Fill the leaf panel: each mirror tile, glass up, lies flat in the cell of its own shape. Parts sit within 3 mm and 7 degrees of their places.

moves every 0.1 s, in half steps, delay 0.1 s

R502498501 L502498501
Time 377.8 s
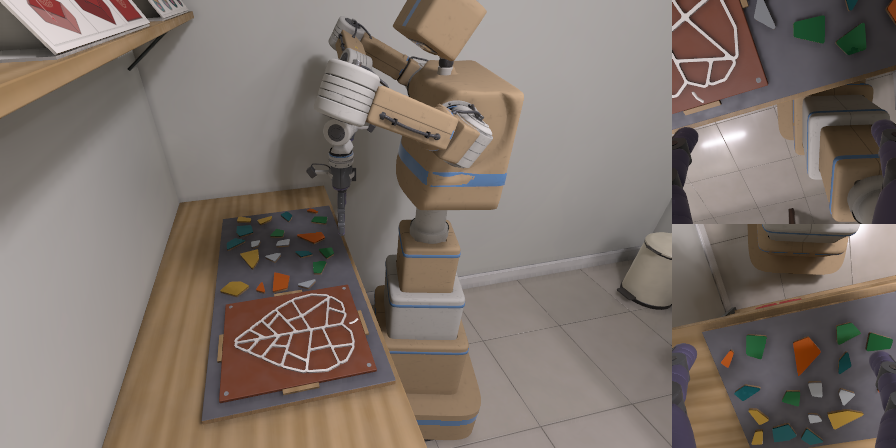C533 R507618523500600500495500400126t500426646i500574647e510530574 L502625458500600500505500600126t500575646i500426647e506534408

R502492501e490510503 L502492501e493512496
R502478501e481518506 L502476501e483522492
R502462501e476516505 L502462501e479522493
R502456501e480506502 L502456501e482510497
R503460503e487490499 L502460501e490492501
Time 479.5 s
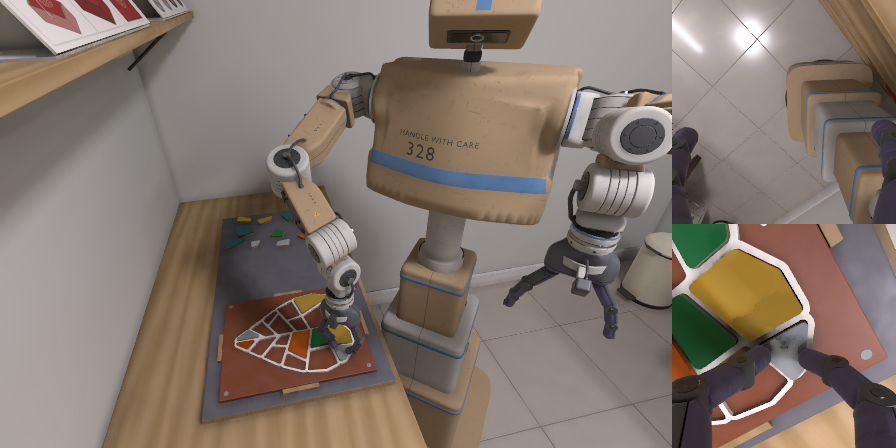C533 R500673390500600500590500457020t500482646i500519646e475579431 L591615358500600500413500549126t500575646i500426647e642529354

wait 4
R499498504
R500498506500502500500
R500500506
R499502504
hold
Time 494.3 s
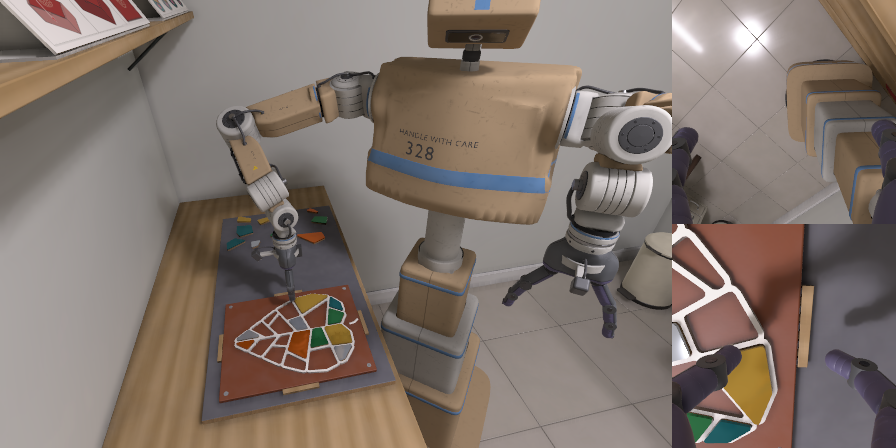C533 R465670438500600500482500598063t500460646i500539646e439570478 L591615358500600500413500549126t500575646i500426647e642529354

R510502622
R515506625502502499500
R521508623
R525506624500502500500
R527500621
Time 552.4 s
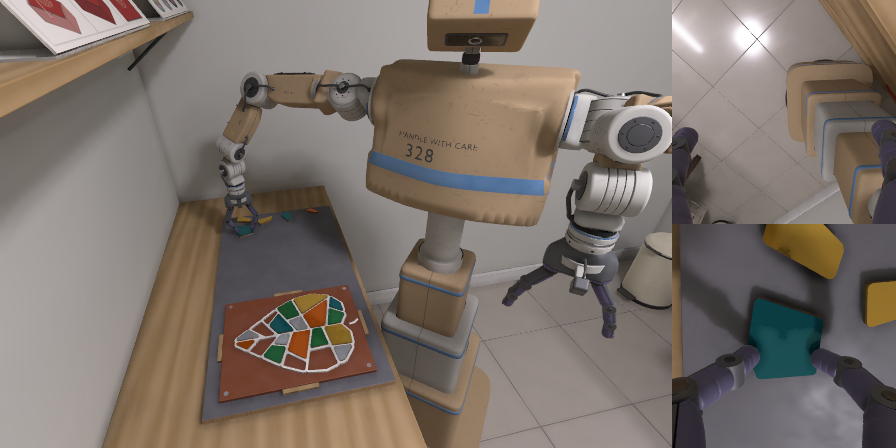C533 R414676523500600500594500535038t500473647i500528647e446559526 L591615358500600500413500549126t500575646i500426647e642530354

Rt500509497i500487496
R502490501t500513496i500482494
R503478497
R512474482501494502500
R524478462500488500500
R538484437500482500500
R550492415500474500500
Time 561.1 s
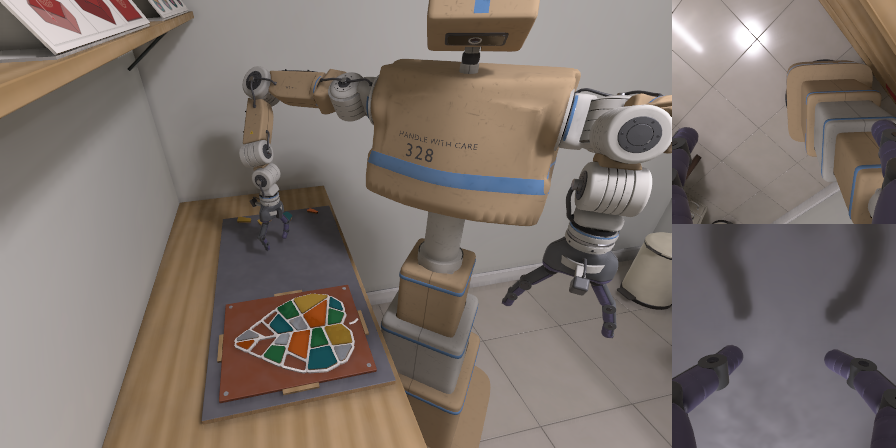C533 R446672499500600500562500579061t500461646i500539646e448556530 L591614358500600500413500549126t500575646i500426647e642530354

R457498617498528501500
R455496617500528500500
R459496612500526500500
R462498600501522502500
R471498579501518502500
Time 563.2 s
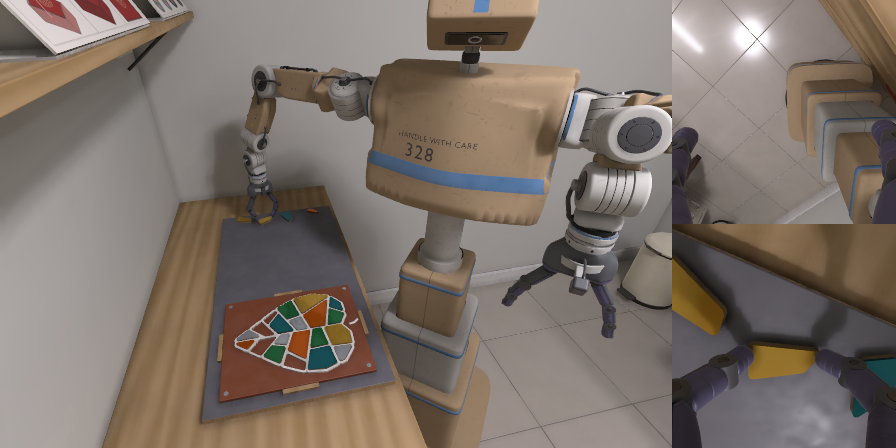C533 R429676543500600500585500552046t500469646i500531646e453555536 L590615358500600500413500549126t500575646i500426647e642530354

Rt500505500i500495500
Rt500505500i500501500
Rt500503499i500496499
Rt500506498i500489498
Rt500510497i500483496
Ri500482495
R504488499
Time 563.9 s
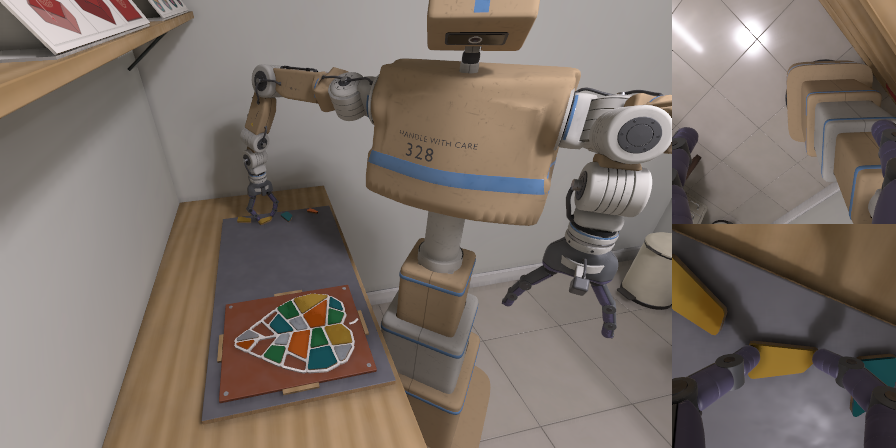C533 R429676543500600500585500552039t500474646i500529647e453554536 L591615358500600500413500549126t500575646i500426647e642530354

R503478497
R507476481501504502500
R509478460501510502500
R514484432500520500500
R518490410500526500500
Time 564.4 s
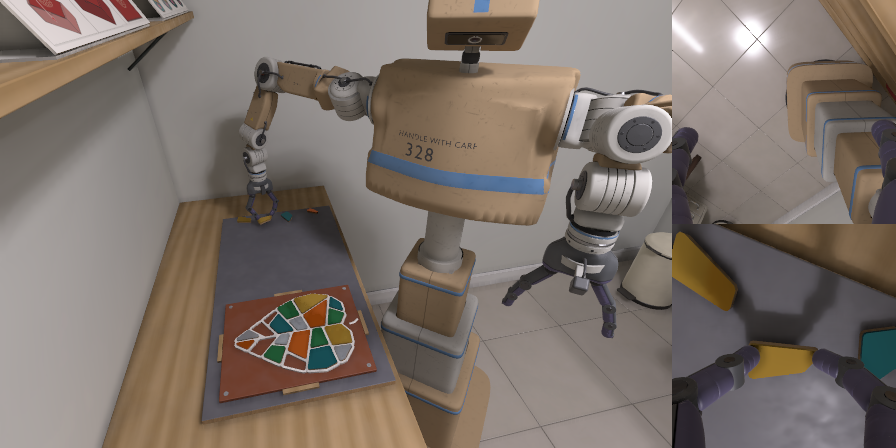C533 R430672537499600500588500548039t500474646i500529647e455551539 L591614358500600500413500549126t500575646i500426647e642530354

R521496392500530500500
R523496385500530500500
R525496383499532498500
R524498381499532498500
R524498381500532500500
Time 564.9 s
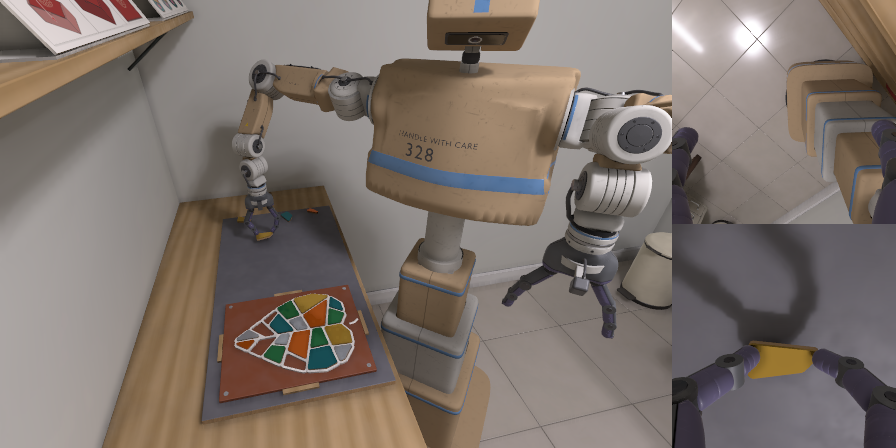C533 R435671508500600500598500522039t500474646i500529647e451553534 L591615358500600500413500549126t500575646i500426647e642530354

R525498383500532500500
R524496381500534500500
R524496381500534500500
R524494381500534500500
R523492385500532500500
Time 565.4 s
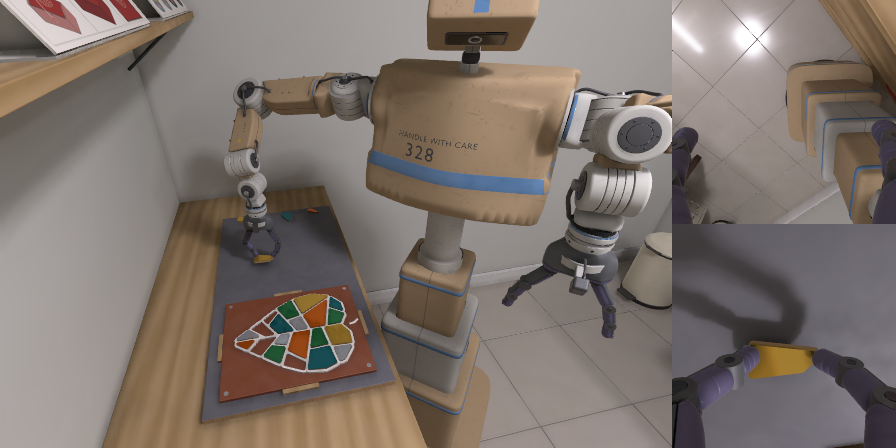C533 R440671476500600500600500493039t500474646i500529647e442563518 L590615358500600500413500549126t500575646i500426647e642529354

R524488381500534500500
R524486381500534500500
R524486381500534500500e494518385
R525490383500532500500
R525492383500532500500
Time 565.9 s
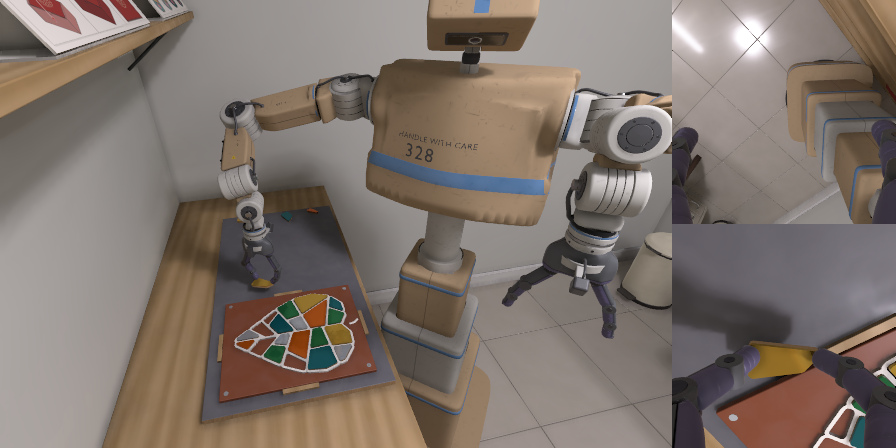C533 R446669445500600500593500463039t500474646i500529647e438570492 L590615358500600500413500549126t500575646i500426647e642529354

R525496385498532501500
R523498391499530502500
R519498401501528502500
R517500422500522500500
R513502444498516501500
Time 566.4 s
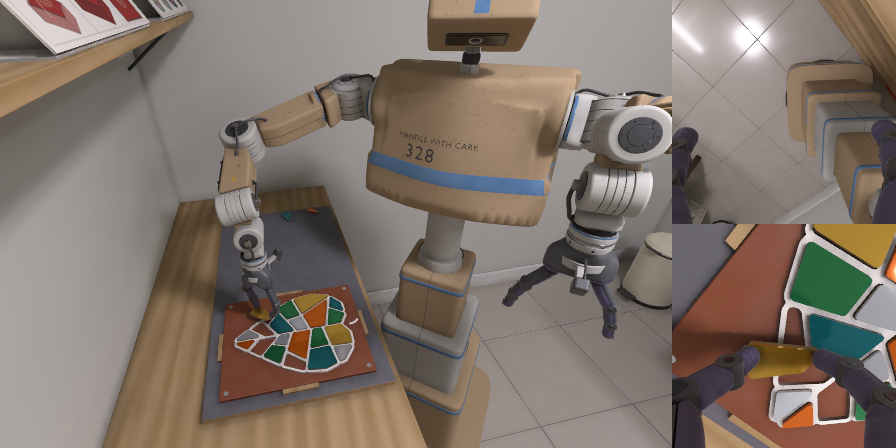C533 R451669416500600501579500439039t500474646i500529647e444574464 L591615358500600500413500549126t500575646i500426647e642529354

R508508469498508501500
R504510486498504501500
R501506498
hold
hold
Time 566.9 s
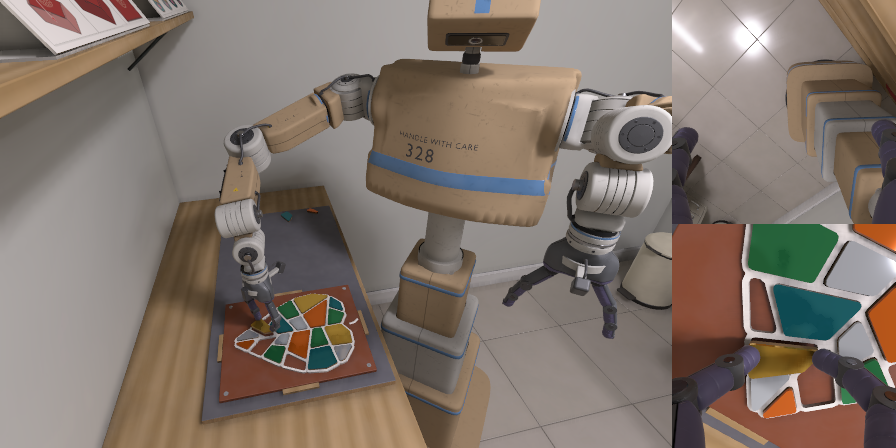C533 R452671409500600500576500435039t500474646i500529647e448576456 L591615358500600500413500549126t500575646i500426647e642529354

hold
R501498502
R501502502
R502504501
R502506501
R502506501
R501506502
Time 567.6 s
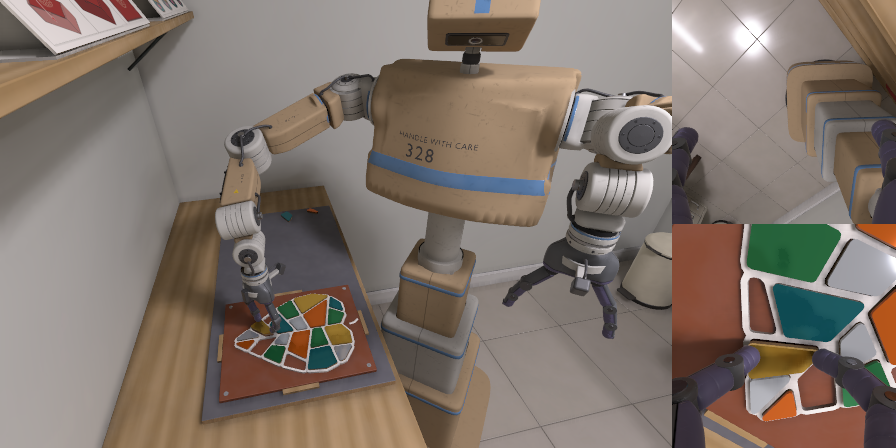C533 R452673409500600500576500435039t500474646i500529647e449577456 L591615358500600500413500549126t500575646i500426647e642529354

R501504502
hold
hold
R501496502
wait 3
Ri500483496
R502498501t500505498i500490498
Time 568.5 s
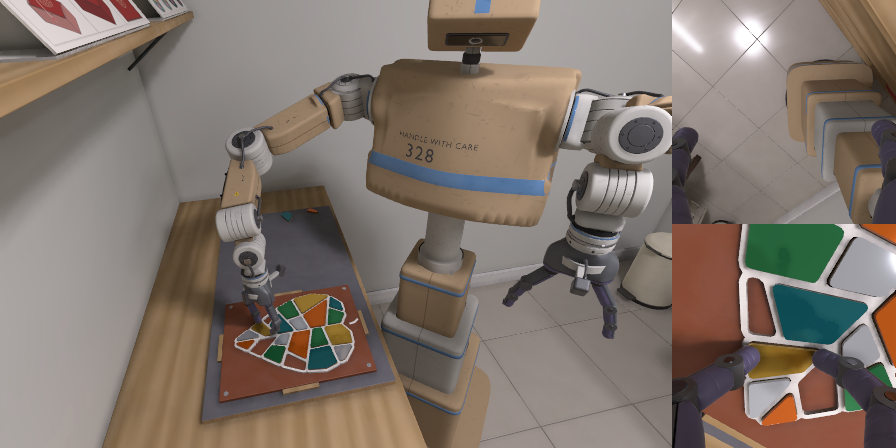C533 R452674409500600500576500435039t500474646i500529646e449578456 L591615358500600500413500549126t500575646i500426647e642529354

Rt500498499i500498499
R502498501t500495500i500502500
Rt500495500i500503500
hold
Rt500497500i500503500
R502494501i500501500
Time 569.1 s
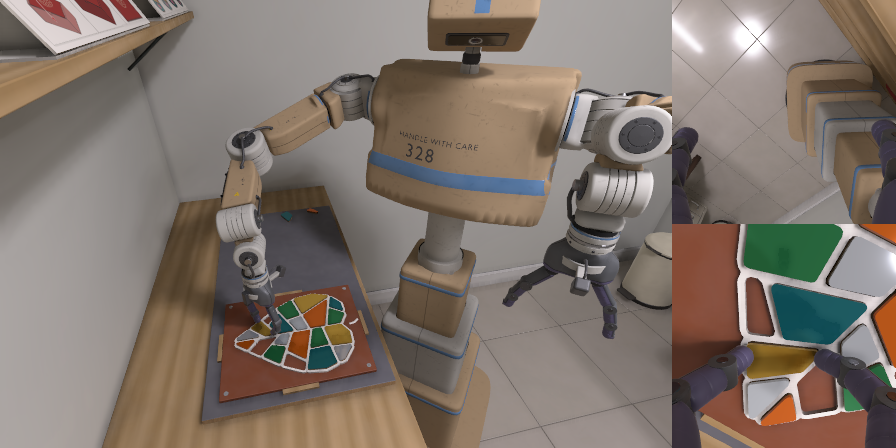C533 R452674409500600500576500435046t500468646i500531646e449578455 L591615358500600500413500549126t500575646i500426647e642529354

R502490501t500500501
R501484502t500501500
R501482510t500501500
R504482530
R509486554
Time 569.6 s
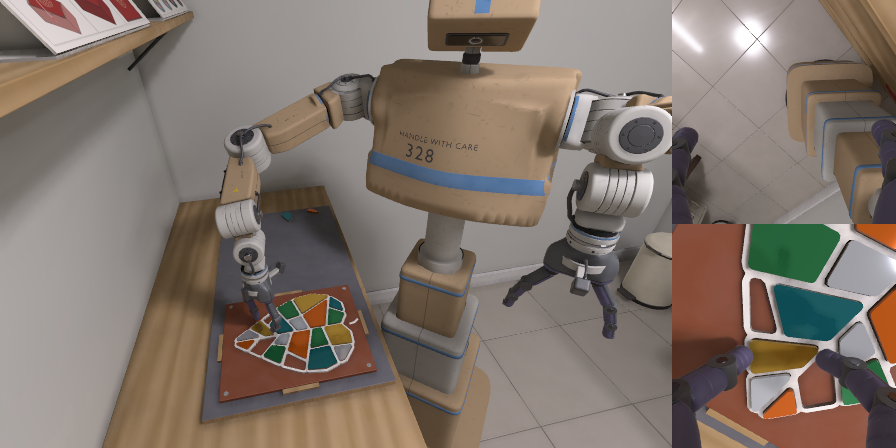C533 R452671410500600500576500435047t500468646i500532646e448577456 L591615358500600500413500549126t500575646i500426647e642529354

R511490580500502500500
R514494598
R516496614
R517498618
R518498620
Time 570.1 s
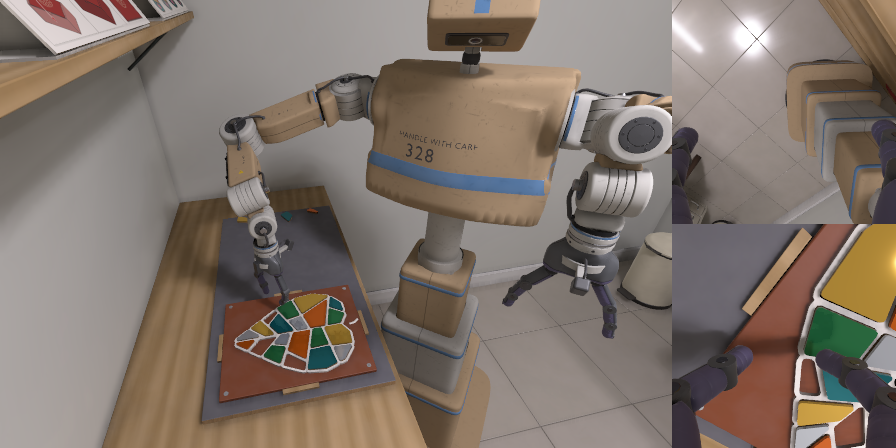C533 R455670433500600499575500434047t500468646i500532646e441576476 L591615358500600500413500549126t500575646i500426647e642529354

R518498622502502499500
R518500622
R518504620
R520506619
R520506619
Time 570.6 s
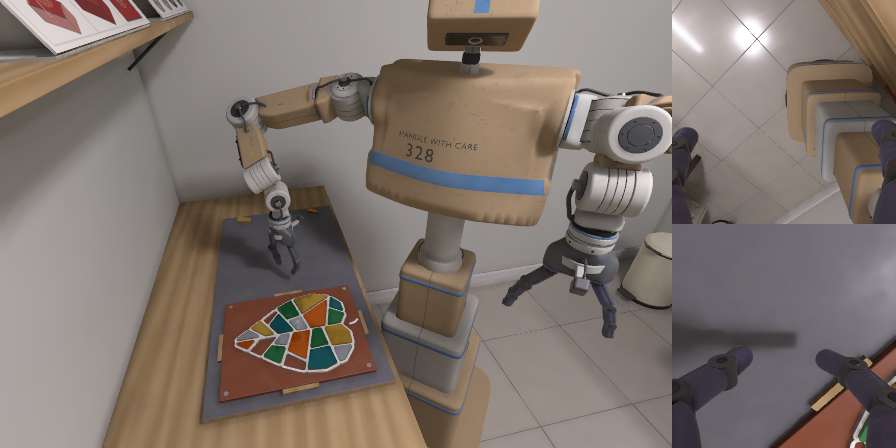C533 R460671465500600500575500433047t500468646i500532646e439572503 L591615358500600500413500549126t500575646i500426647e642530354

R518504622
R518502622
R518498622500502500500
R517496618e534442567 Le498502499
R517496618
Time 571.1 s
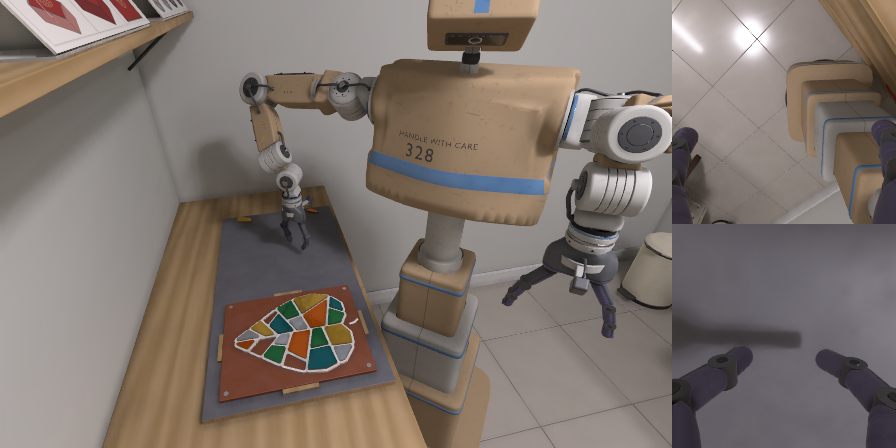C533 R464672496500600501574501433047t500468646i500532646e446559525 L591614358500600500413500549126t500575646i500426647e642530354

R520498619
R518498620
R517498618498502501500e506474505
R517496616e489494484
R517496616e480518474
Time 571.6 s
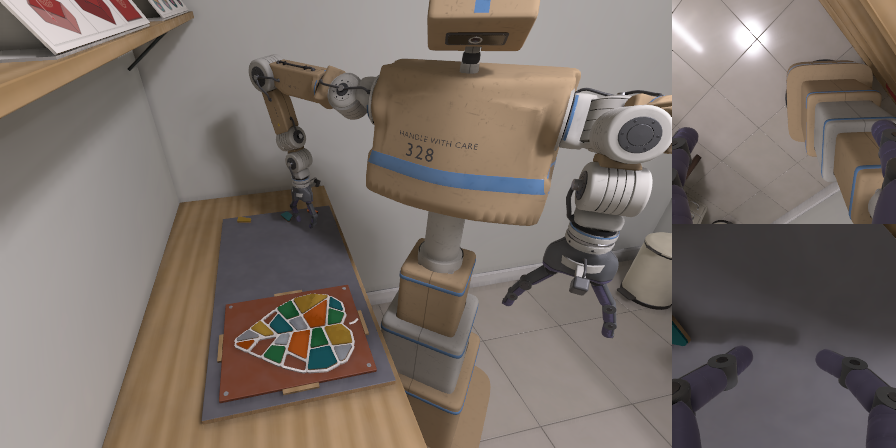C533 R469672525500600500574500432047t500468646i500532646e452548534 L591615358500600500413500549126t500575646i500426647e642530354

R514498608e481540478
R516498597e488552487
R513498573
R510502549
R506502527
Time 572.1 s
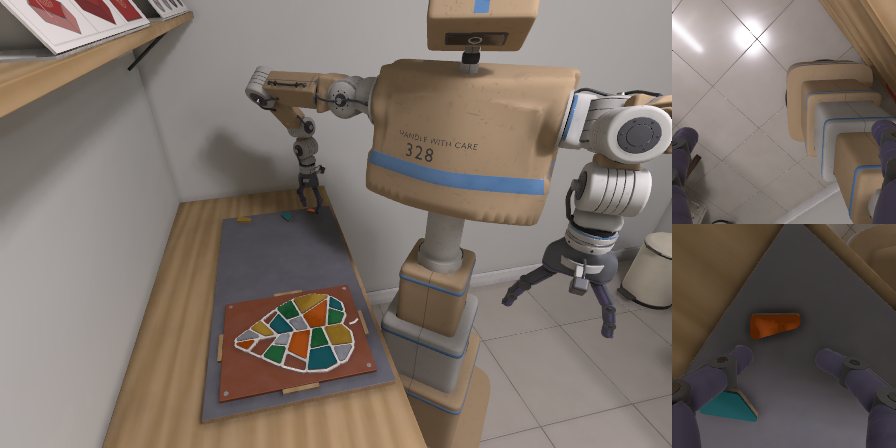C533 R473672552500600500574500432047t500468646i500532646e448557530 L591615358500600500413500549126t500575646i500426647e642530354

R504502513
hold
R502500501
hold
R502498501
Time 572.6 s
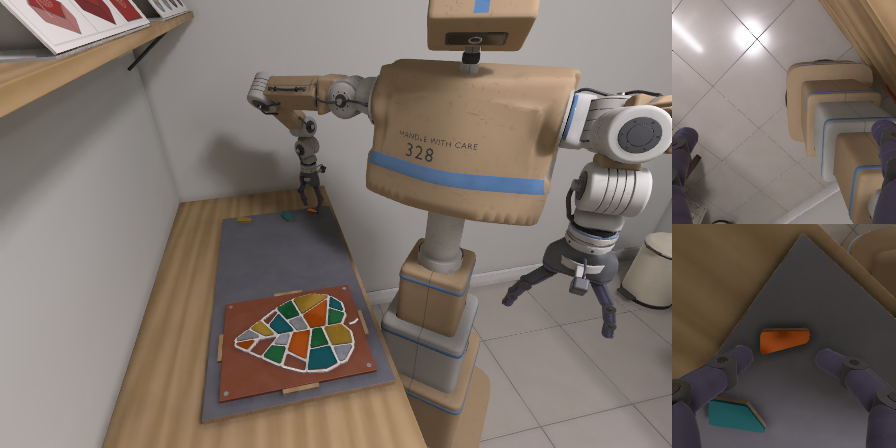C533 R473673555500600500573500432047t500468646i500532646e449561530 L591615358500600500413500549126t500575646i500426647e642530354

hold
hold
R504498499
hold
R504496499
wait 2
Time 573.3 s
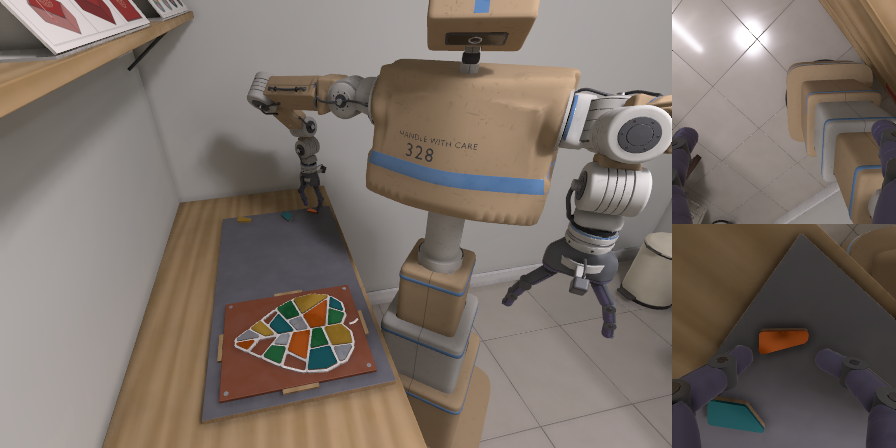C533 R473673555500600500573500432047t500468646i500532646e449561530 L591615358500600500413500549126t500575646i500426647e642530354

R509506508500502500500
R512514513500504500500
R511510509500504500500
hold
hold
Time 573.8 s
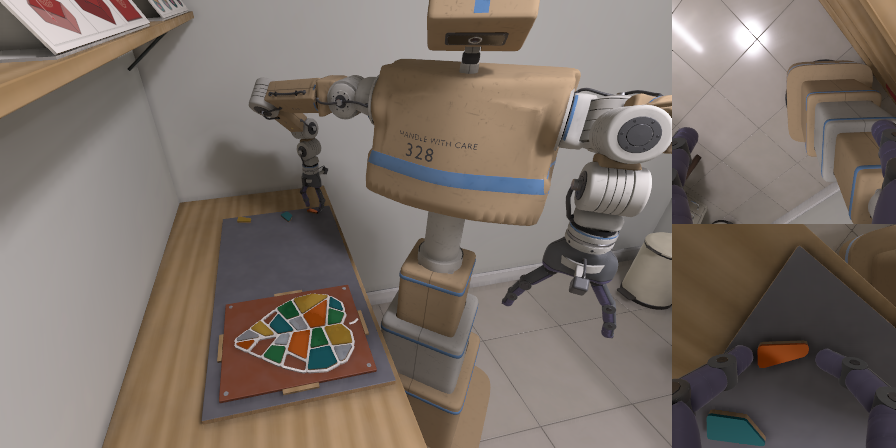C533 R475675556500600500572500431047t500468646i500532646e449565530 L590614358500600500413500549126t500575646i500426647e642530354

hold
R501502502t500505500i500495500
R501506502
R502506499t500505500
Rt500505500i500495500
R502500501t500505500i500495500
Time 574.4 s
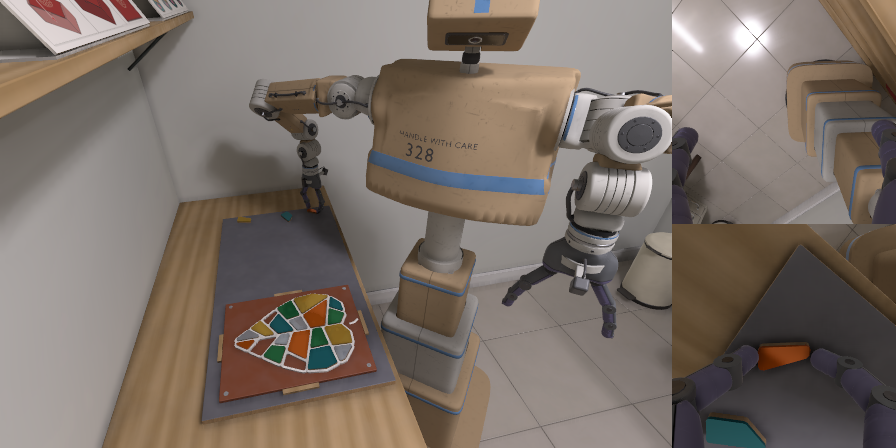C533 R474676556500600500572500430038t500473646i500528646e449566530 L591615358500600500413500549126t500575646i500426647e642530354

Rt500505500
Rt500505500i500496500
Rt500505500i500495500
Rt500505500
Rt500505500i500495500
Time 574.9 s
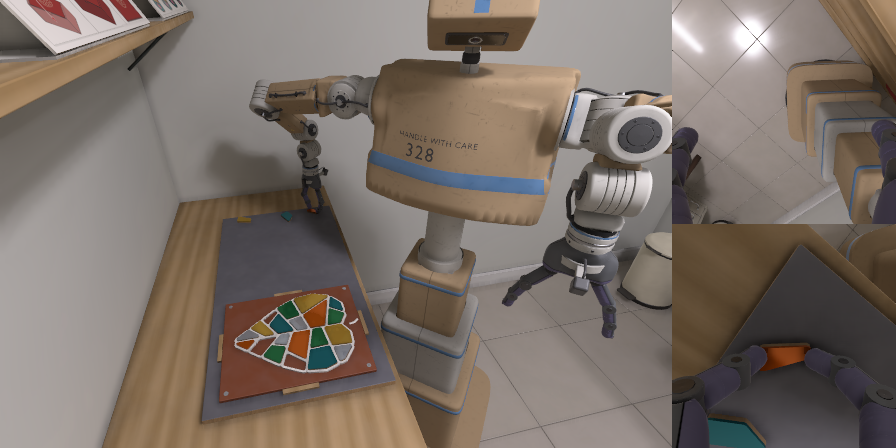C533 R474676556500600500572500430026t500480646i500523647e449566530 L591615358500600500413500549126t500575646i500426647e642530354

Rt500501500i500499500
Rt500504498i500493498
Rt500508496i500487495
Rt500511496i500482494
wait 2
R502490499
R501480498
R499476482500494500500
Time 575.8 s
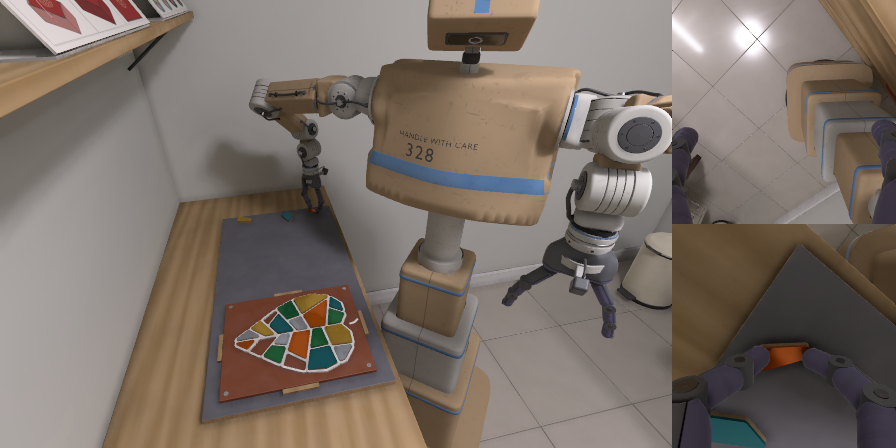C533 R474675556500600500572500431024t500481646i500522647e449566530 L590615358500600500413500549126t500575646i500426647e641530354

R497478459500486500500
R492484429500476500500e494448493
R489492405500470500500e492452488
R487496391500464500500
R484496380500462500500
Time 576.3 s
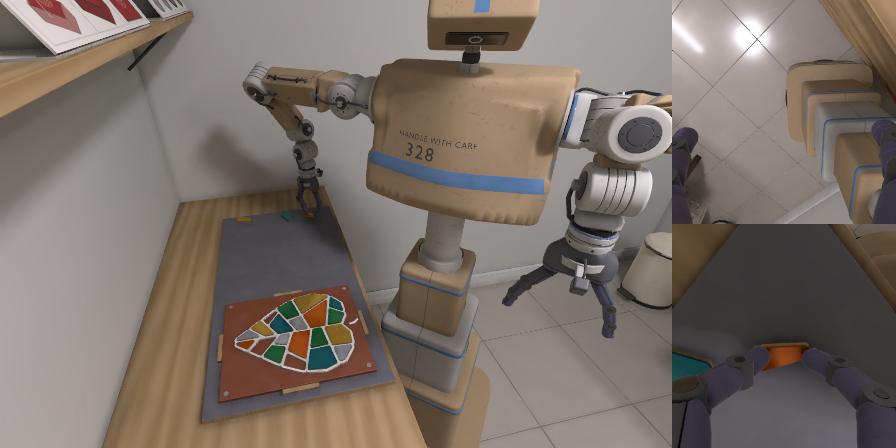C533 R472672540500600500583500445024t500481646i500522647e448554529 L591615358500600500413500549126t500575646i500426647e641530354

R483496376499460498500
R484498380499460498500
R486498379500460500500
R487498383500462500500
R485498382500462500500
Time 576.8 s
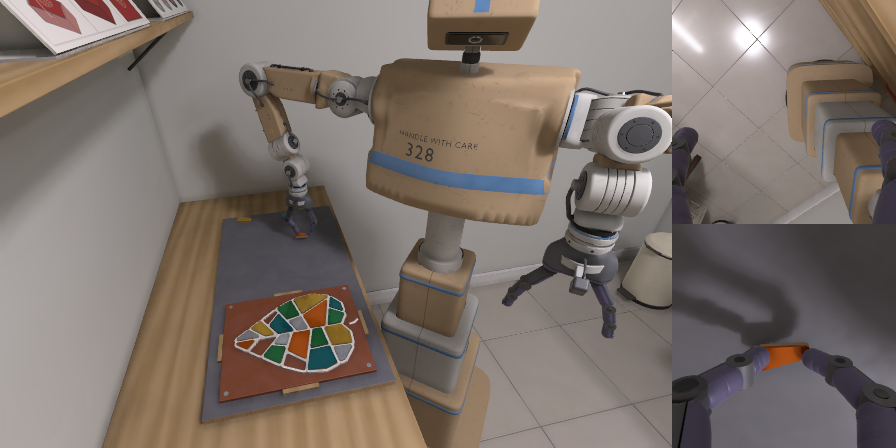C533 R467672507500600500598500478024t500481646i500522647e446551527 L590615358500600500413500549126t500575646i500426647e641530354

R484498380500460500500
R483494384500460500500
R483492382502460499500
R482490380502460501500
R485488384502462501500e489574412
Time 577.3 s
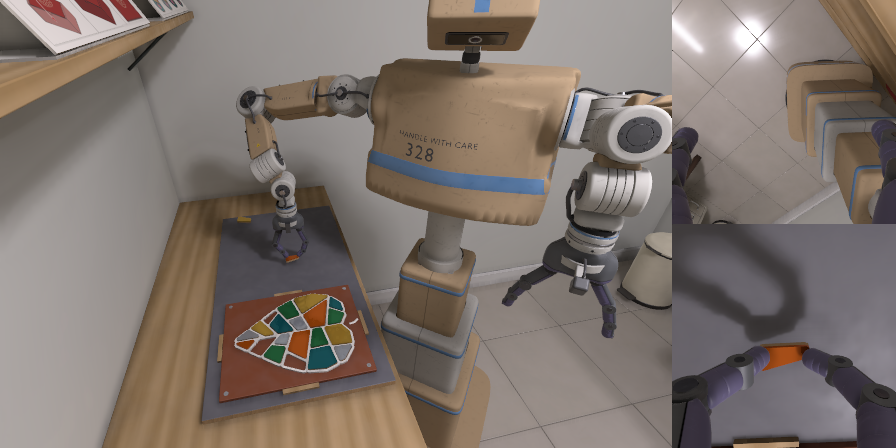C533 R462671474500600499599500515024t500481646i500522647e443568518 L591614358500600500413500549126t500575646i500426647e642530354

R485488384500460500500e492554398
R485488382500460500500e491532390
R486492379501460502500e493510375
R487494381501460502500e497490374
R484496386501462502500e504478382
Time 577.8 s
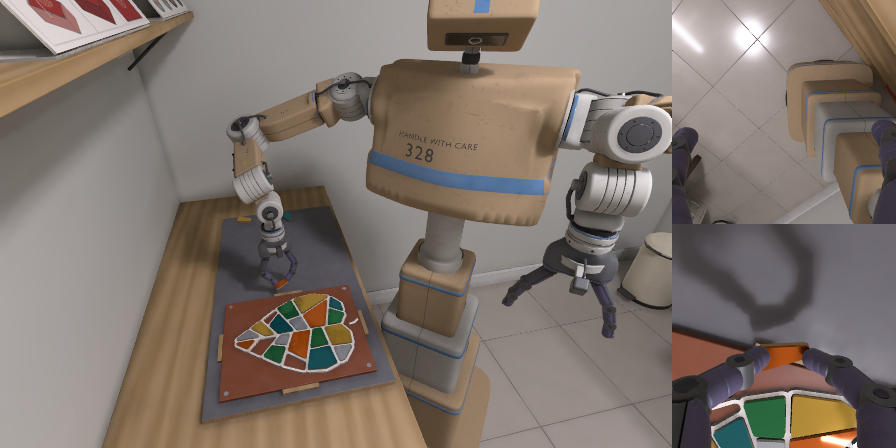C533 R457669443501600500587499549024t500481646i500522647e441580492 L591614358500600500413500549126t500575646i500426647e642530354

R485498396499466502500e513482394
R488500420499474502500
R494502441498482501500
R497506468498490501500
R499510484498494501500
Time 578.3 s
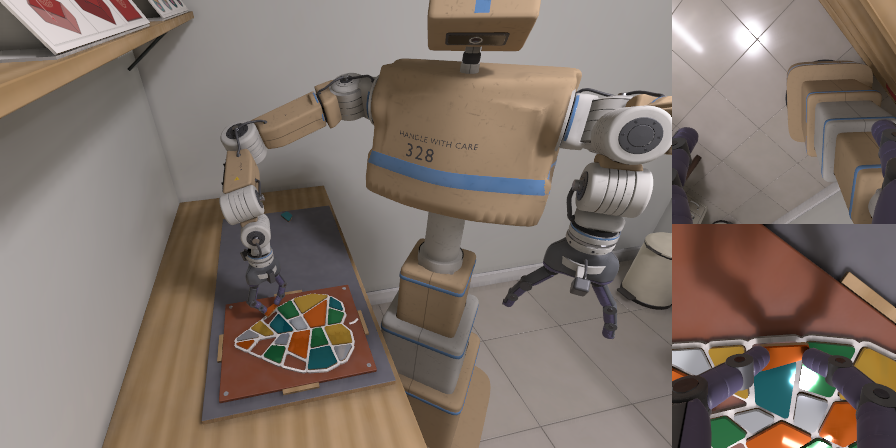C533 R453670421501600500573499569024t500481646i500522647e443577468 L591615358500600500413500549126t500575646i500426647e642530354

R501508496
hold
hold
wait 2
R501500502
R501504502
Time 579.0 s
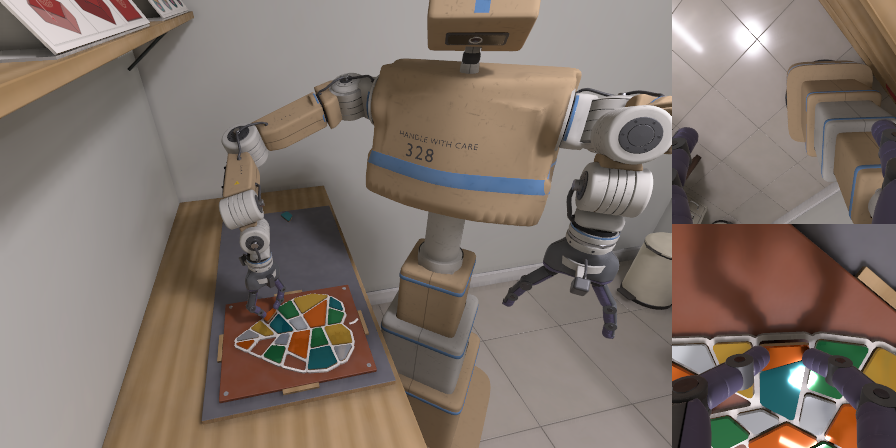C533 R453672419500600500572500570024t500481646i500522647e444578466 L591615358500600500413500549126t500575646i500426647e642530354

R502506501
R502506501
R502506501
hold
hold
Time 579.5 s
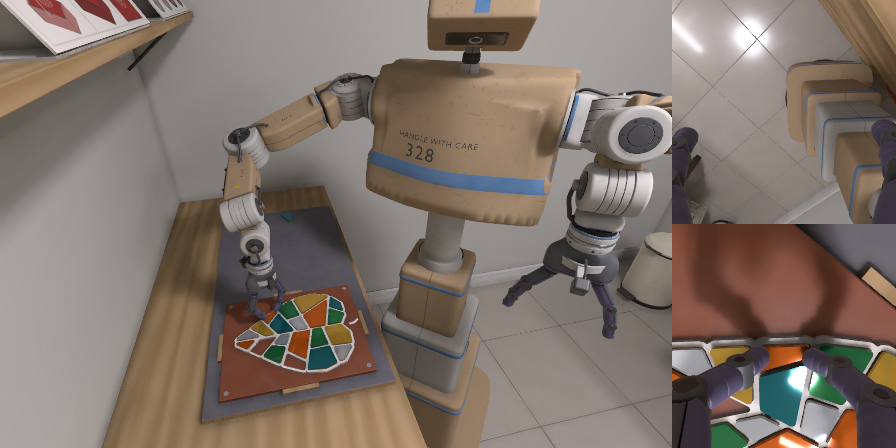C533 R453674419500600500572500570024t500481646i500522647e445579466 L591615358500600500413500549126t500575646i500426647e642530354

hold
Rt500510496i500485494
R503498503t500504498i500491497
Rt500498499i500499499
Rt500496500i500502500
